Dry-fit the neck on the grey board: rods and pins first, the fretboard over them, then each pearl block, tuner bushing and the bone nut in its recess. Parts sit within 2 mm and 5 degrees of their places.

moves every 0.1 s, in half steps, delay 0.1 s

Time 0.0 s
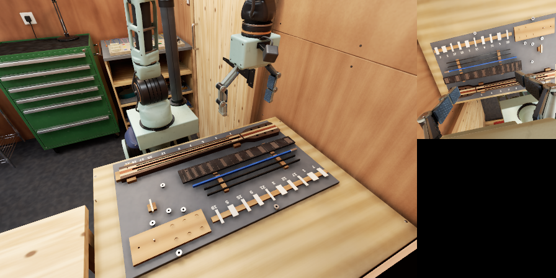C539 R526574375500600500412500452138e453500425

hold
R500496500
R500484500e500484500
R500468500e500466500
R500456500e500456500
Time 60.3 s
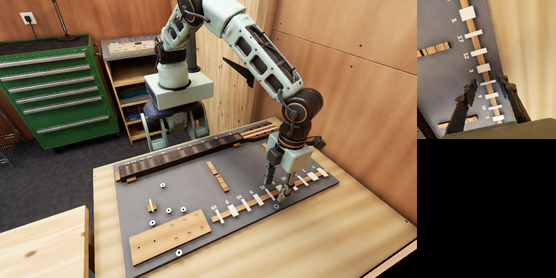C539 R551628349500600500543500410054e495516402

hold
R499508502
R500516500
R500514500
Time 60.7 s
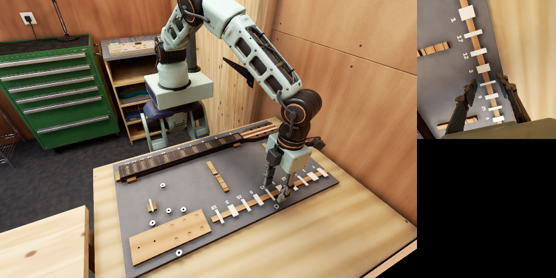C539 R551629349500600499543499410054e495516402

R501508498
R500504500
hold
hold
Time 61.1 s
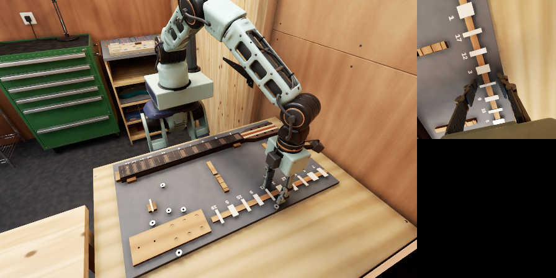C539 R551631349500600499543499410054e496517402

R500498500500500500488
hold
hold
hold
hold
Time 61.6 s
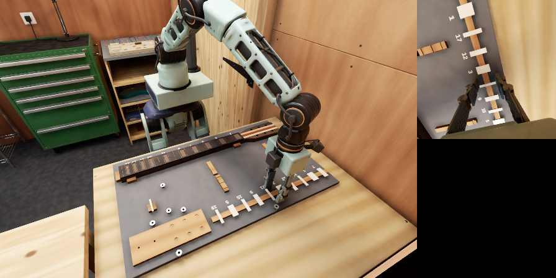C539 R551631349500600499543499410045e496517402

hold
R500488500500500500496
R496474500
R481460503
R462456507
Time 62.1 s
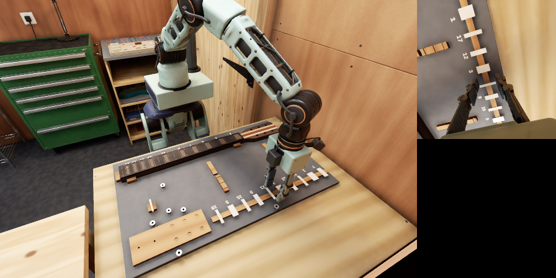C539 R551628349501600499543499410045e495515403

R433464512
R409476517
R398488518
R393494518
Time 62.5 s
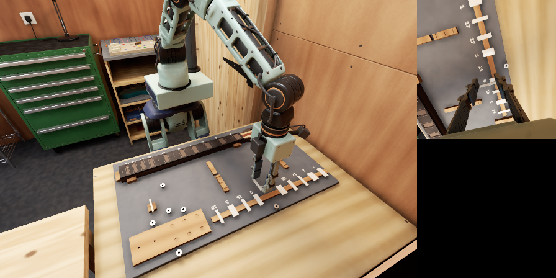C539 R538620352501600499543499410044e485505407

R391498520
R391500520
R391500520
R391500520
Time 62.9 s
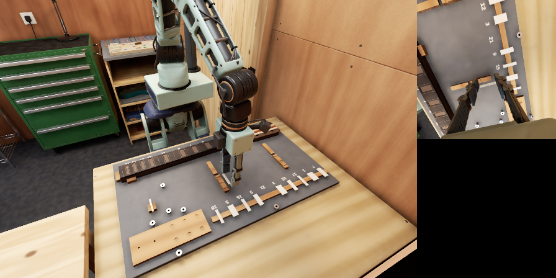C539 R514620356501600499543499410044e472496412

R391500520
R393500518
R392500518
R391500520
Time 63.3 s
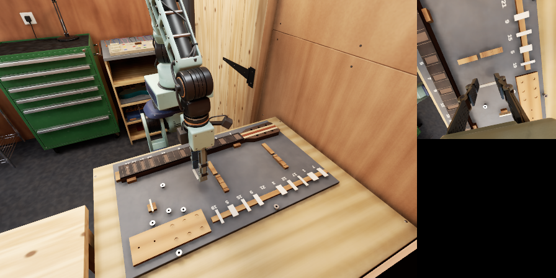C539 R490620360501600499543499410044e461490418

R391500520
R391500520
R393500518
R393500518
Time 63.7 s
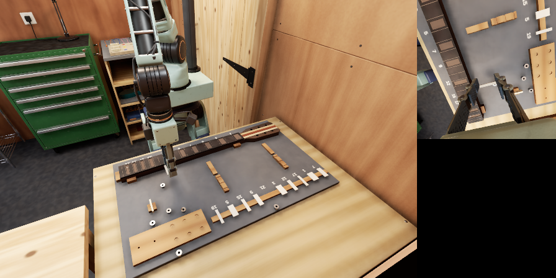C539 R466620364501600499543499410044e451487424

R395504519
R402510518
R419514515
R433518512
